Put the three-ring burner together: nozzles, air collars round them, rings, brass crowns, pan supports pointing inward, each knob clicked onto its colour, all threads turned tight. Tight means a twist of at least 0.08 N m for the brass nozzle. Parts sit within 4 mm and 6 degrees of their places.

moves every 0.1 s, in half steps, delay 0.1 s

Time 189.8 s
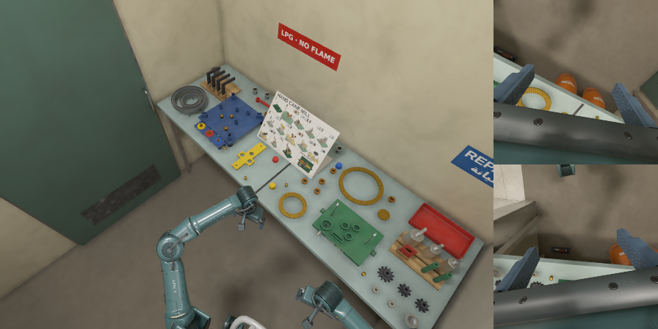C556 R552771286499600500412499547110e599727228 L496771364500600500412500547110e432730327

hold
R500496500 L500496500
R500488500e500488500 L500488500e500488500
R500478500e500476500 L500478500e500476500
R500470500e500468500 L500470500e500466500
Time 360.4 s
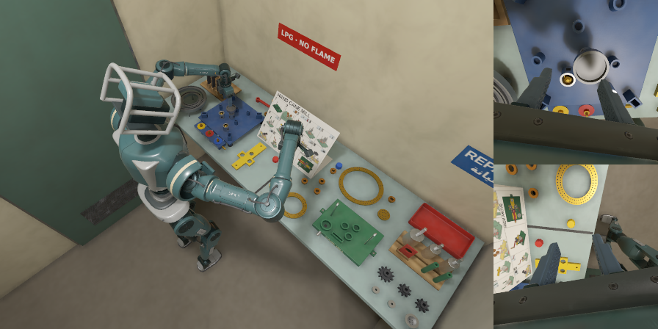C556 R538750421500600500454500411046e514712352 L463790561500600499558499418066e392720543

L435516549500420500500
L435518549500420500500
L435518549500420500500
L436520547500420500500
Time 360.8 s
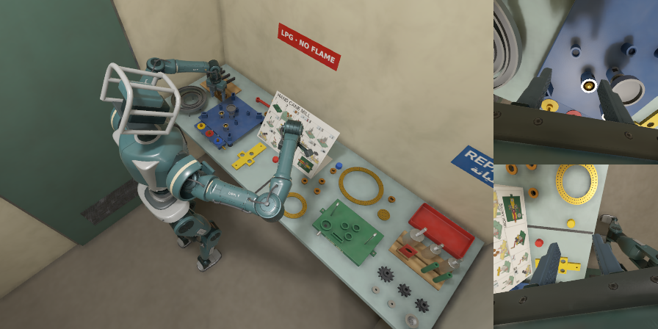C556 R538750421500600500454500411046e514712352 L449793572501600499594499467066e380721546

L436520547500420500500
L435518549500418500500
L435518549502418501500
L434518548502420501500
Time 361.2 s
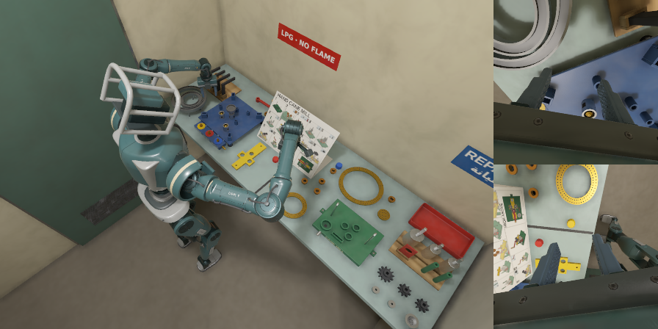C556 R538750421500600500454500411046e514712352 L435798582501600500596500529066e372723547

L435518549500420500500e470504500
L435518549500420500500e477504500
L435518549502420501500e482508501
L435518549500420500500e481510498
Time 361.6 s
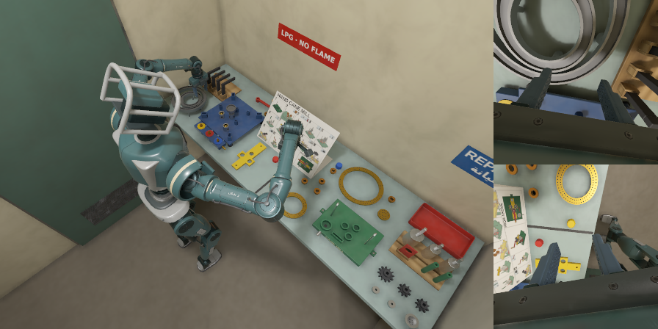C556 R538750421500600500454500411046e514712352 L420802594500600500561500579066e366724547

L438518546500424500500e487510500
L440516542500426500500
L449514537500438500500
L459512531502450501500
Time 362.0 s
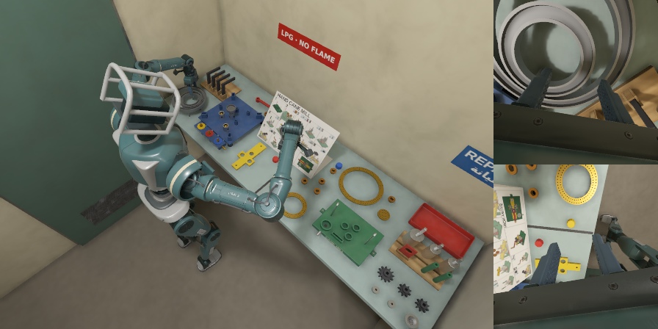C556 R538750421500600500454500411046e514712352 L408805603500600500510500599066e364727547

L475506519502468501500
hold
L500500500
hold
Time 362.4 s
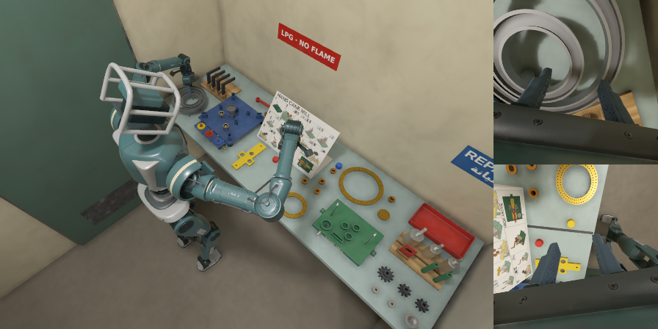C556 R538750421500600500454500411046e514712352 L404806605500600500496500600066e364728547

L500500500500500500466
hold
hold
hold
hold
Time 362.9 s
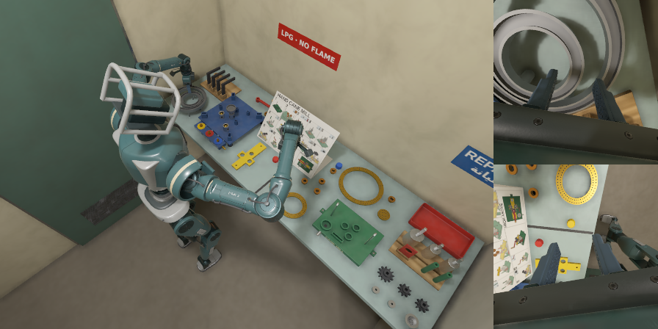C556 R538750421500600500454500411046e514712352 L404806605500600500496500600042e364728547

hold
hold
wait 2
L503520500
L504548501498500499500
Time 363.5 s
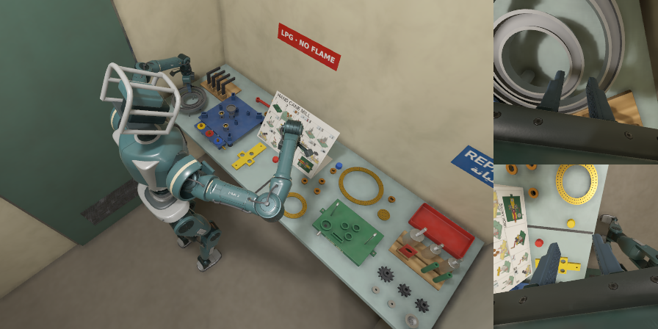C556 R538750421500600500454500411046e514712352 L404807606500600500496500600032e365729547

L504556501
L500546500
L500528500
hold
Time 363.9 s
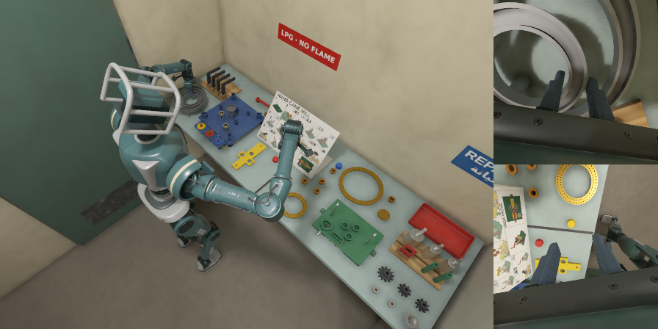C556 R538750421500600500454500411046e514712352 L405817606500600499496501600032e369735546

hold
hold
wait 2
L500500500498502499468
hold
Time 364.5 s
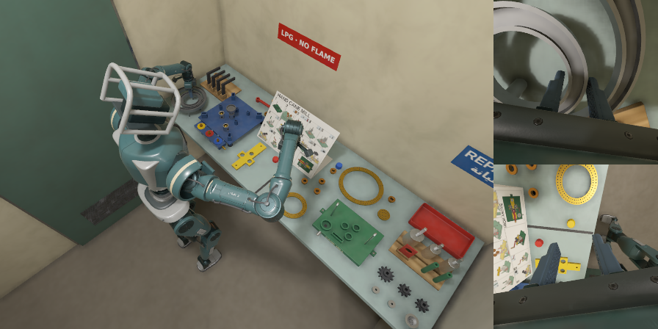C556 R538750421500600500454500411046e514712352 L405818606501600499496501600032e369735546

L500500500500500500500
hold
L500490500
L500462500
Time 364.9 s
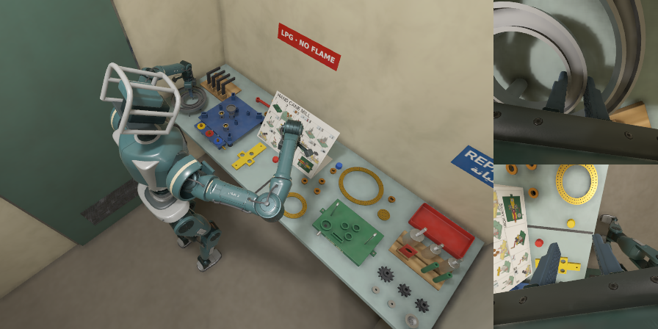C556 R538750421500600500454500411046e514712352 L405818606501600499497501600023e368735546

L500428500
L501396498
L509384492498508499500
L529396475500530500500
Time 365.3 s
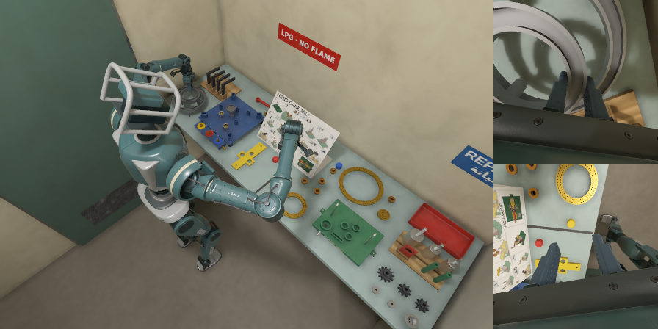C556 R538750421500600500454500411046e514712352 L405800605501600500498500600022e362724547

L550424458500550500500
L563456447499562502500
L568482441497568500500e516482499
L569492442498570499500e522488501
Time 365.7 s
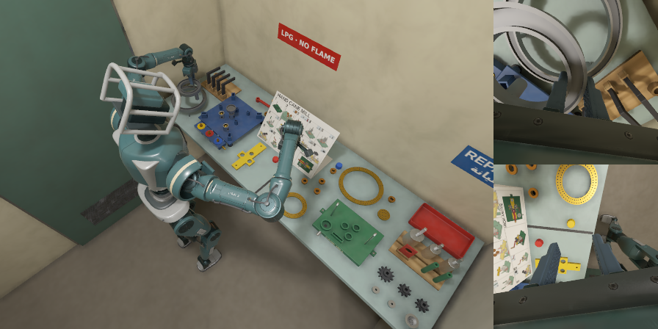C556 R538750421500600500454500411046e514712352 L416786596500600500537500593022e362717546

L569494439500570500500e524490501
L568496441500570500500
L568494441497570500500
L568494441497568500500
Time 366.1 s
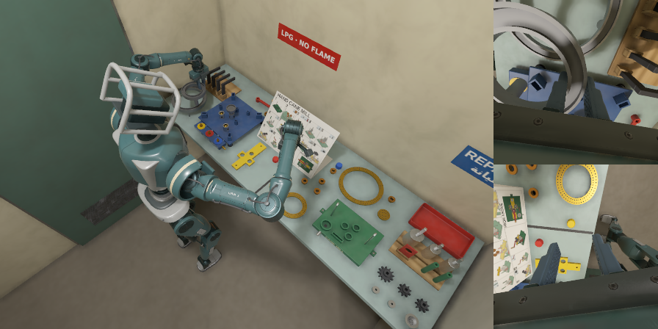C556 R538750421500600500454500411046e514712352 L431785582500600500580500560022e368716546

L568494441500568500500
L568494441500570500500
L568494441500570500500
L568494441500568500500
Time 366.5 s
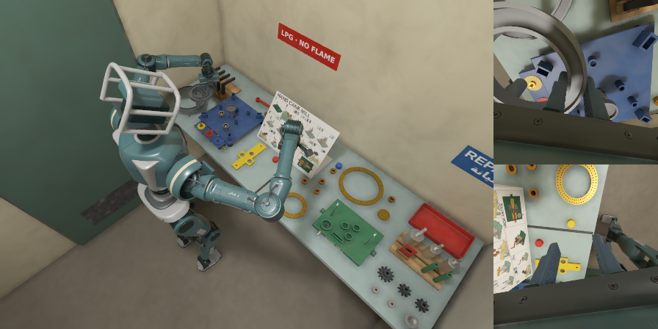C556 R538750421500600500454500411046e514712352 L446784569500600500600500510022e377716546

L569496439500570500500
L568494441500570500500e558492486
L565494441500568500500
L568494441500570500500
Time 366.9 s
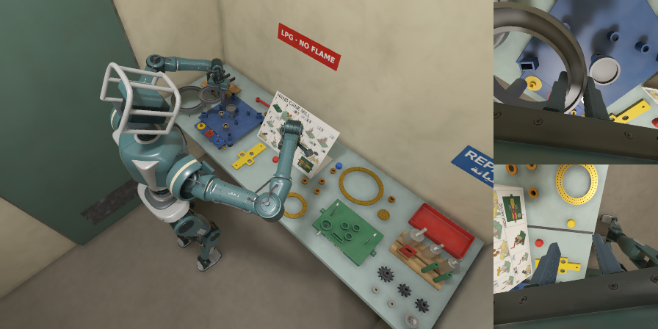C556 R538750421500600500454500411046e514712352 L461783556500600500590500457022e390715543

L568502441500570500500
L562518444500564500500
L551536453500554500500
L531552473500534500500
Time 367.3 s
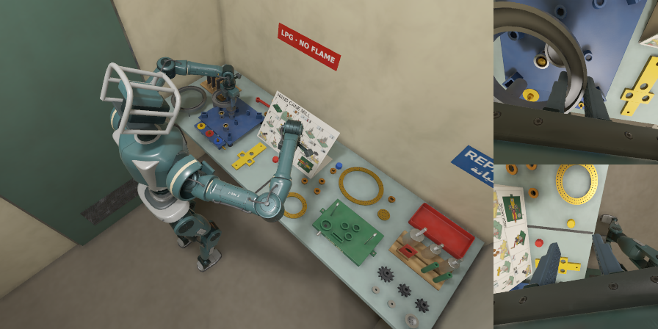C556 R538750421500600500454500411046e514712352 L476785543500600499557499418022e403719538

L514552488500516500500
L502530497
L500506500
hold
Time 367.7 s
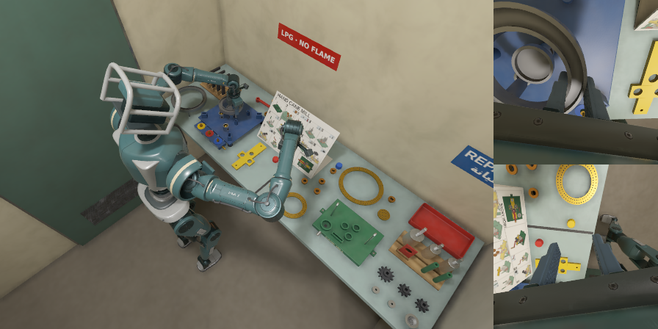C556 R538750421500600500454500411046e514712352 L479794540500600498547499412022e405723537

hold
L500498500503500500500
hold
L499502502502500501500
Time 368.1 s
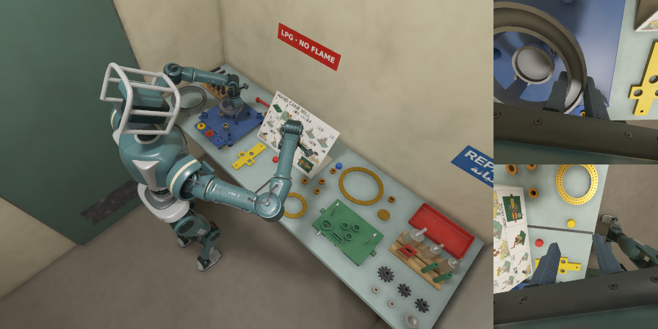C556 R538750421500600500454500411046e514712352 L479794540501600499547499412022e405722537

L499508502
L500510500502500501500
L499510502503500502500
L499510502
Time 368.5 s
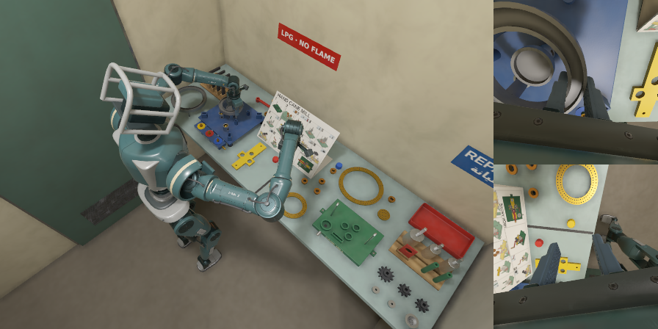C556 R538750421500600500454500411046e514712352 L479796541499600500547501412022e406723537

L500510500
L500510500
L500510500
L500510500
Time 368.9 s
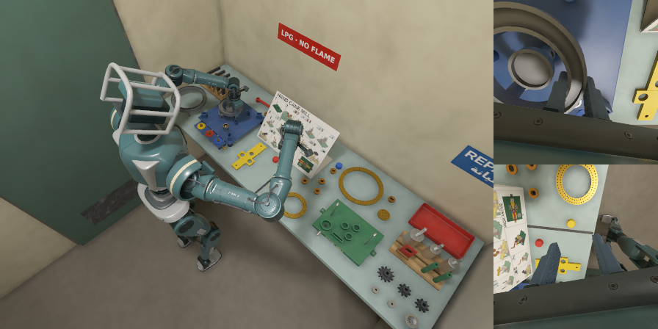C556 R538750421500600500454500411046e514712352 L479799541499600500547501412022e406725536

L500508500
L500508500
L500510500
L500510500
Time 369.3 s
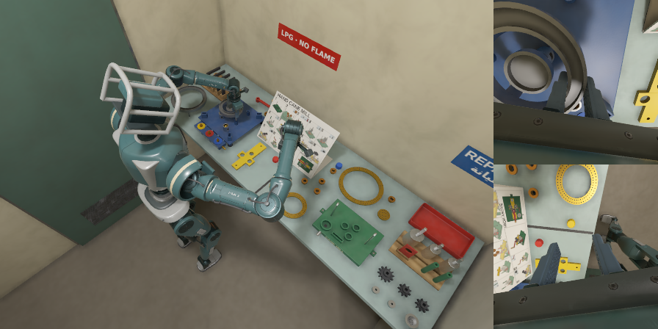C556 R538750421500600500454500411046e514712352 L479801541499600501547501412022e407726536

L500510500
L500510500
L500510500
L500506500
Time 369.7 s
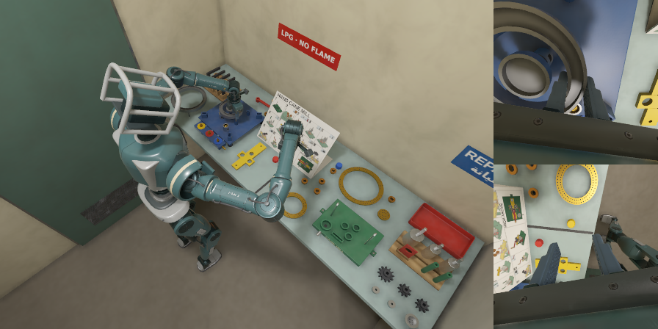C556 R538750421500600500454500411046e514712352 L479803541499600500547501412022e407727536

hold
hold
L500500500
hold
hold
hold
L500498500
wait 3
L500500500500500500510
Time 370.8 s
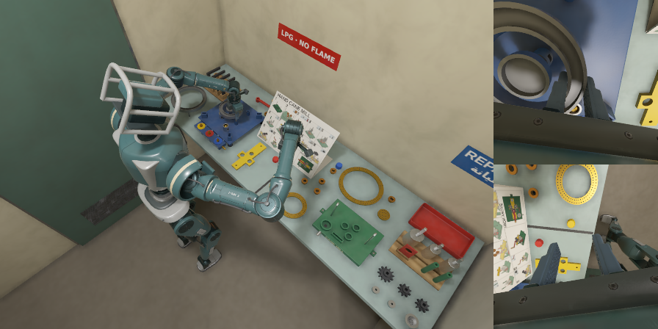C556 R538750421500600500454500411046e514712352 L479803541499600501547501412022e407727536

L500500500500500500508
hold
hold
L500496500
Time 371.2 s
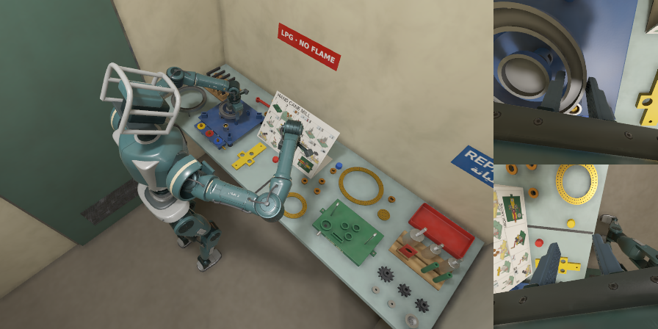C556 R538750421500600500454500411046e514712352 L479803541499600500547501412030e407727536

L500468500500502500500
L496436505500506500500
L477432523500528500500
L453446545500556500500
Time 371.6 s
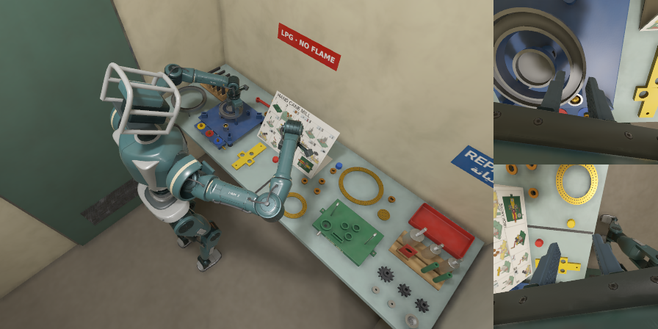C556 R538750421500600500454500411046e514712352 L477792543500600501538501407030e403722538

L439476557500572500500
L436500562500578500500
L434512563500582503500
L434514563500584503500
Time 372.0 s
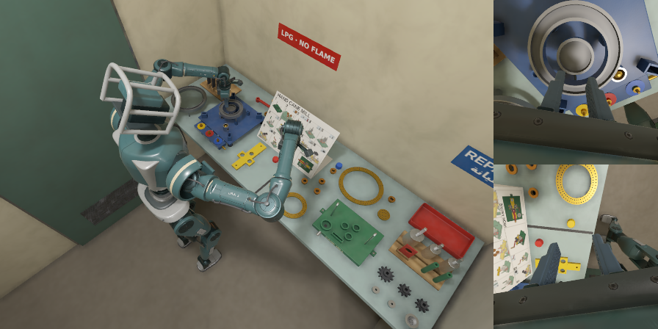C556 R538750421500600500454500411046e514712352 L463790556500600501481501402030e390721543

L433514562500584500500
L433514562500582500500
L436514562500580500500
L436514562500582500500
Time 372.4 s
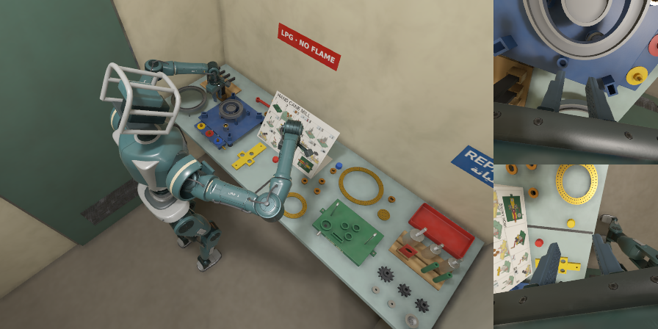C556 R538750421500600500454500411046e514712352 L448793570501600500427501432030e377724546

L434514563500582503500
L434514563500582503500
L437520560500580500500
L442530554500572500500e477510500
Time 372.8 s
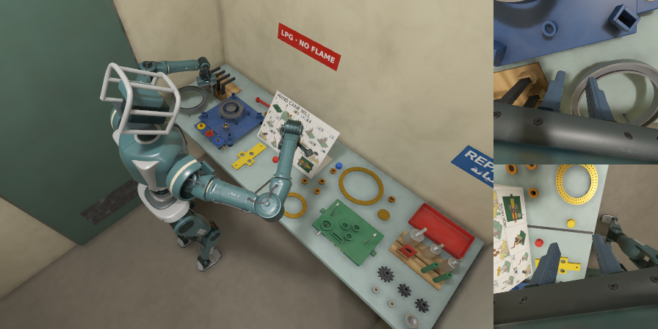C556 R538750421500600500454500411046e514712352 L434797584501600500401501487030e370727547

L459544537502552501500
L476550522502530501500
L490536510499514502500
hold
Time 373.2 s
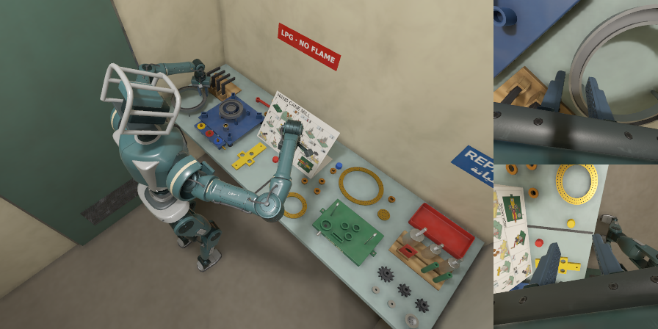C556 R538750421500600500454500411046e514712352 L428806590501600499401501514030e369731547

hold
hold
L500528497
L501554496
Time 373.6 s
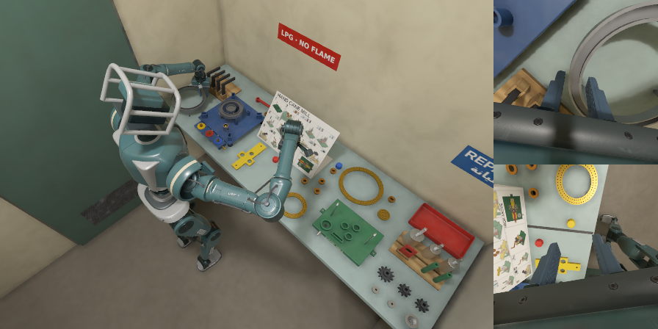C556 R538750421500600500454500411046e514712352 L428808589501600499401501514030e370732547

L501556496
L501540498
L500522500
hold
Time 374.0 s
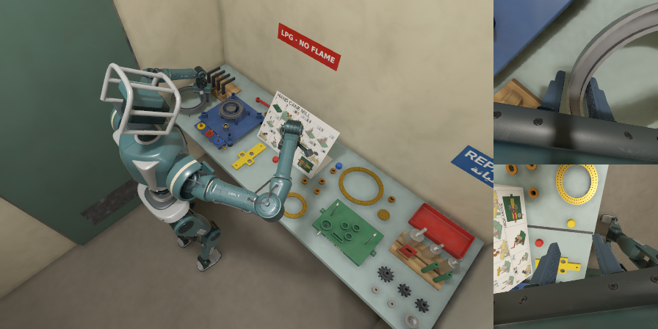C556 R538750421500600500454500411046e514712352 L428818589501600499401501514030e372736546

hold
hold
L500500500503498500470
hold
L500500500500500500500
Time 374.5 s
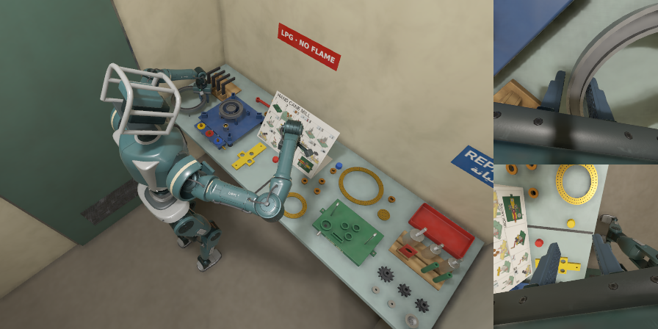C556 R538750421500600500454500411046e514712352 L428818589501600500401501513024e372736546

hold
hold
hold
L500482500
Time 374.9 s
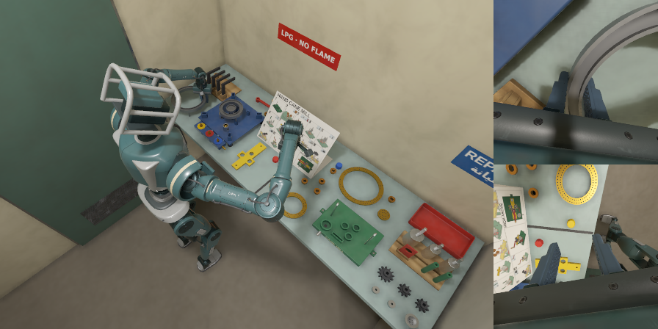C556 R538750421500600500454500411046e514712352 L428818589501600500401501513022e372736546

L500452500
L501418498500494500500
L505390494499486502500
L507394488500474503500
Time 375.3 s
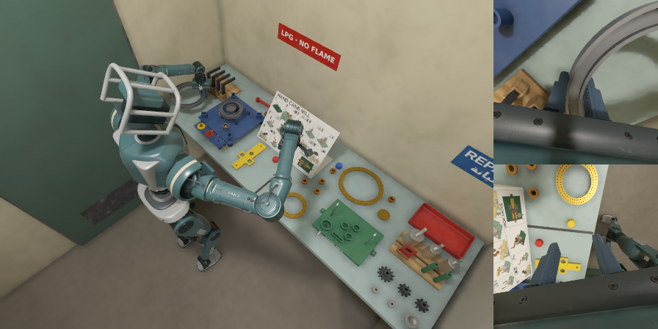C556 R538750421500600500454500411046e514712352 L428802588502600499400502508022e367729547

L509418482500458503500
L510446477500448500500e494470501
L511462476500444500500e497474500
L509472474500444503500
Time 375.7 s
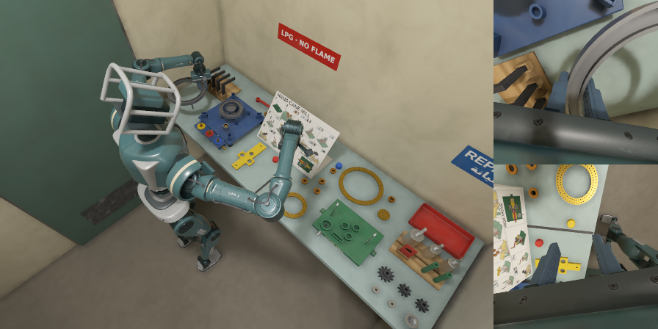C556 R538750421500600500454500411046e514712352 L430788584502600500405502470022e365722547

L512478474499444502500
L512482474499446502500
L511484476499446502500
L512486474500444500500
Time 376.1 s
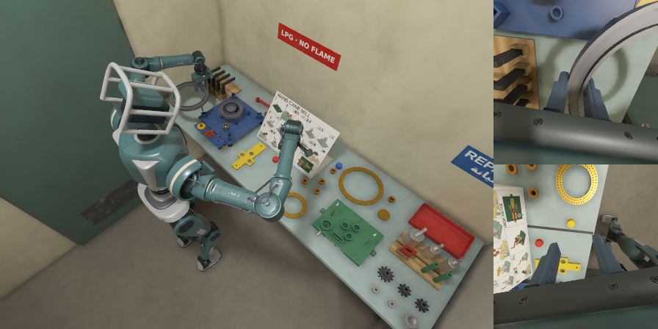C556 R538750421500600500454500411046e514712352 L433784578501600501426502433022e364720547

L511488473499446502500
L509490474499444502500
L512492474497444500500
L512494474497444500500e508488499
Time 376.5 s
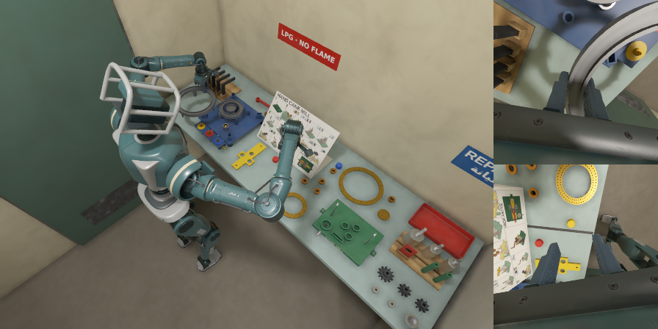C556 R538750421500600500454500411046e514712352 L435782573501600502462502408022e364719546

L511494473497446500500
L511494473497446500500
L509494474497444500500
L509494474497444500500
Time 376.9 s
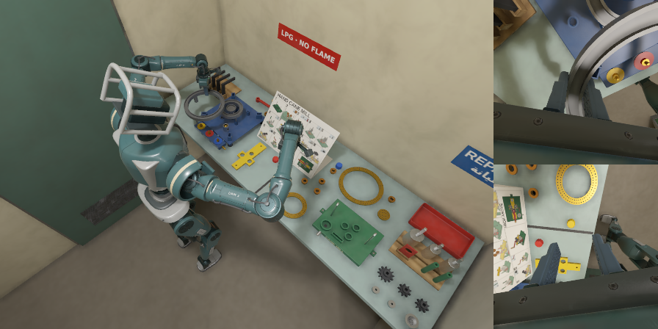C556 R538750421500600500454500411046e514712352 L438782567500600502505502400022e366717546

L512494474497444500500
L512494474498446499500
L512494474498446499500
L511494473496444499500
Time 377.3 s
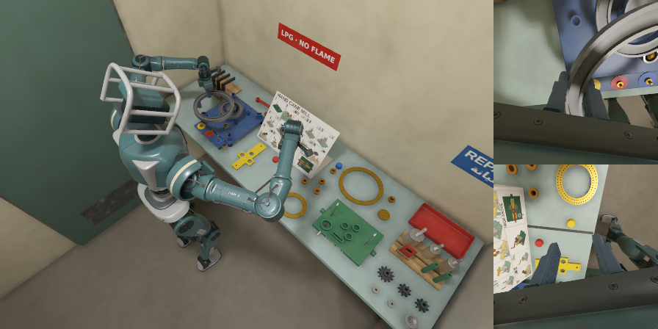C556 R538750421500600500454500411046e514712352 L440781562499600502546502411022e367716546

L511494473496444499500e508490499
L512492474497446498500e508488499
L512492474497446498500
L511494473497446498500
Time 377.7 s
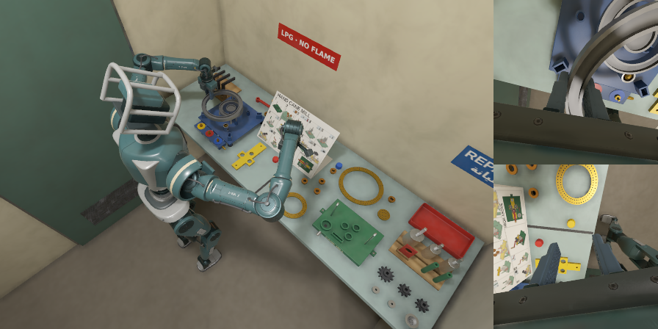C556 R538750421500600500454500411046e514712352 L443780556499600500580501439022e369715546

L512496474497446498500
L512496474497444498500
L512498474498444499500
L512500474500446497500
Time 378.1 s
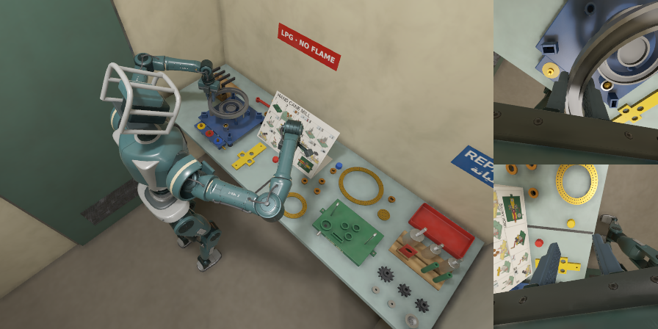C556 R538750421500600500454500411046e514712352 L445780550498600499598501479022e372714546

L512502474500446497500e511494498
L512506474498444496500e511492498
L512510474498444496500
L509518474500448497500
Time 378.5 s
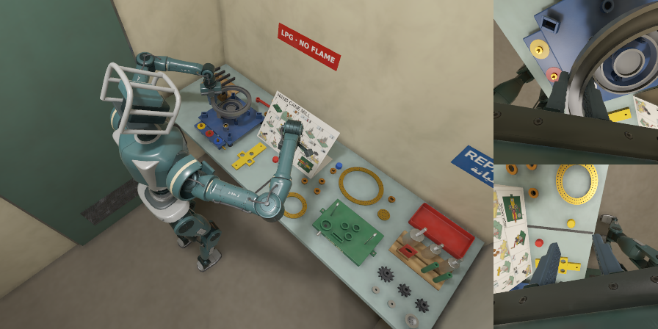C556 R538750421500600500454500411046e514712352 L448782544499600499597501522022e374713546

L511530476500450497500
L509542482500458497500
L504554488500476497500
L502546494501490498500
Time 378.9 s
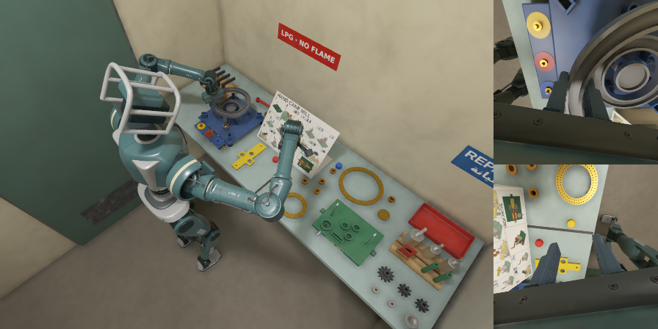C556 R538750421500600500454500411046e514712352 L449791540500600498586501551022e377717546

L501520498501496498500
hold
hold
hold
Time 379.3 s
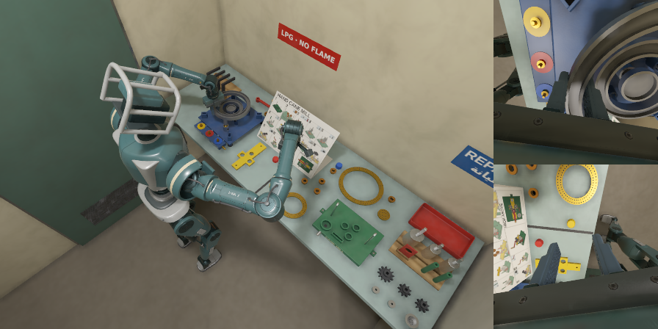C556 R538750421500600500454500411046e514712352 L449794540500600498585501552022e378718546

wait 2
L500502500502498497500
L499506502
L498508503
L500508503502502497500
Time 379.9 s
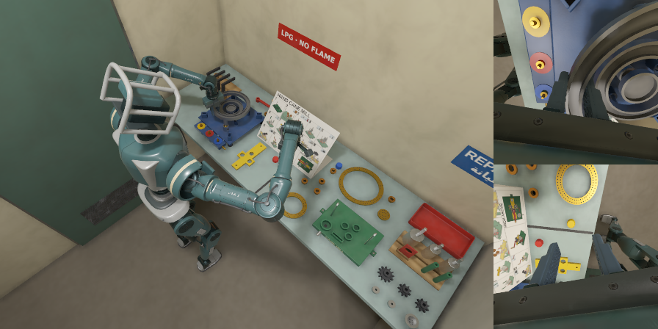C556 R538750421500600500454500411046e514712352 L449796540500600499585501553022e377719546

L500510500
L500510500
L500510500
L500508500
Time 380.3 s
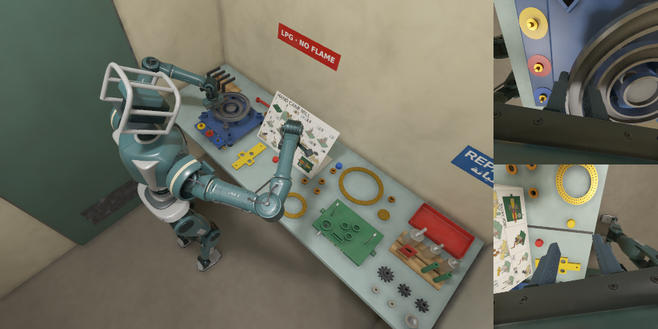C556 R538750421500600500454500411046e514712352 L449798540501600499585500552022e377720546

L500508500
L500508500
L500512500
L500516500
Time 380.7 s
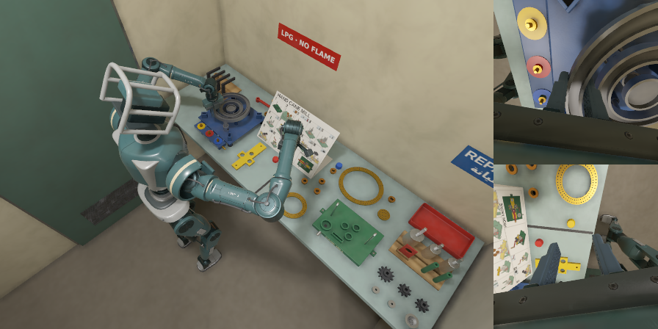C556 R538750421500600500454500411046e514712352 L449800541502600499585499553022e377721546

L501518498
L501498498501500498500
L504492495
hold
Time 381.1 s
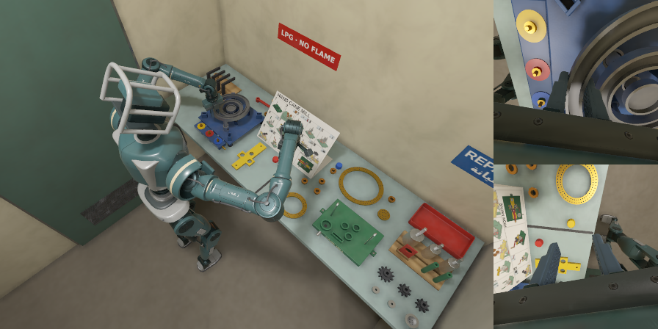C556 R538750421500600500454500411046e514712352 L449800541501600500584499554022e377721546

hold
hold
L504496495
hold
L502496497501502498500
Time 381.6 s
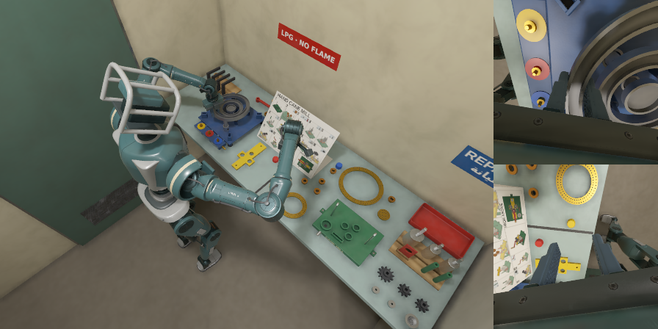C556 R538750421500600500454500411046e514712352 L449800541501600500584499554022e377721546

L500494500
L499494502
hold
L502500501506500499500
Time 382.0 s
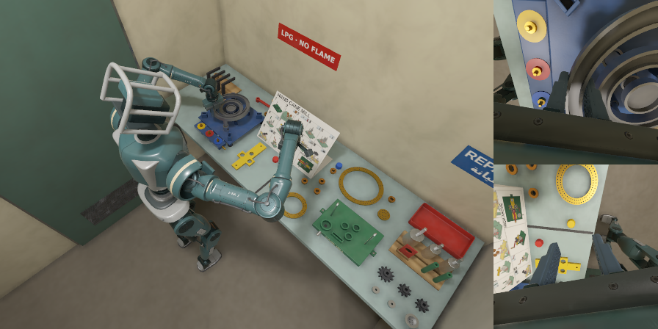C556 R538750421500600500454500411046e514712352 L449800541501600500585500553022e377721546

L503504500509500502500
L502506497509500504500
L504508495509500504500
L504510498508500503500
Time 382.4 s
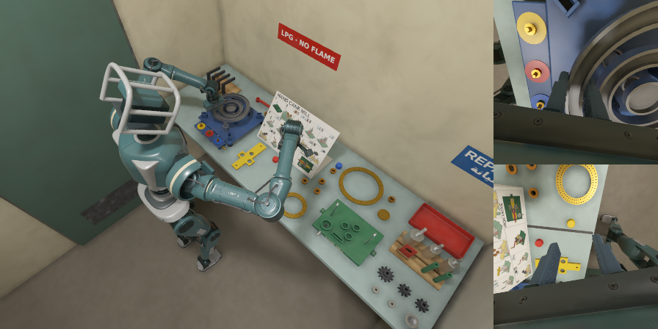C556 R538750421500600500454500411046e514712352 L449801541497600506585500553022e381720545

L503506500
L501508498
L501510498
L503506500
